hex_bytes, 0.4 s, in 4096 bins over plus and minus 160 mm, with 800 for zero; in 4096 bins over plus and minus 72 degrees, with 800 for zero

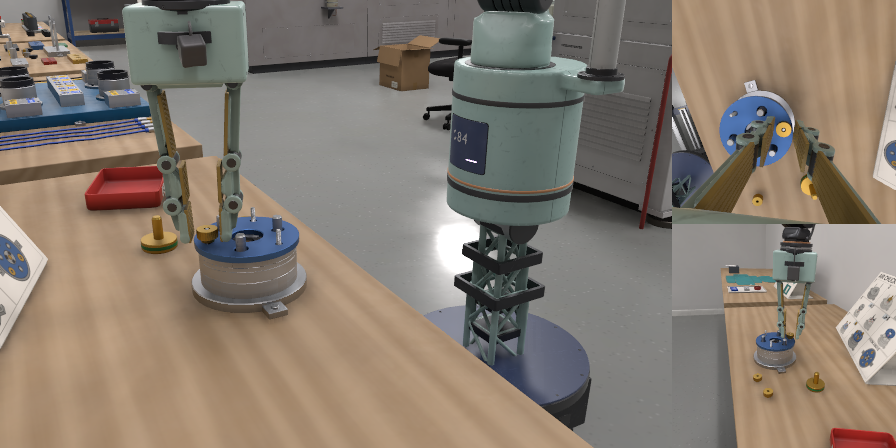R -155 281 722, 0 100 0, -100 0 -9, 33. Camera 1231, 0 37 93, 100 1 0

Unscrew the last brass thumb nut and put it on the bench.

8008008007FD803BF2D03
